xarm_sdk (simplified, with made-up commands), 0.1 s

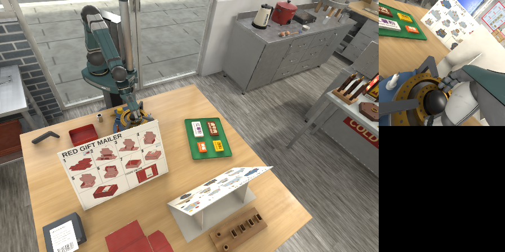R 339 482 122, 0 0 -100, 53 85 0, 62, tips 15 8 124, 23 85 125, 6 85 125. Base. Camera 980 984 1007, -63 -17 -76, -41 90 13
arm.set_servo_cartesian([339.1, 482.4, 121.5, -179.8, -0.1, 148.2])
arm.set_gripper_position(552)
arm.move_thumb(15.2, 8.1, 124.0)
arm.move_index(23.4, 85.4, 125.1)
arm.move_middle(6.4, 85.4, 125.2)
base.move(0.0, 0.0, 0.0)

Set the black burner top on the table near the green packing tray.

arm.set_servo_cartesian([339.1, 482.2, 121.9, -179.8, -0.1, 148.2])
arm.set_gripper_position(490)
arm.move_thumb(15.2, 15.1, 124.0)
arm.move_index(23.4, 79.4, 125.1)
arm.move_middle(6.4, 80.4, 125.2)
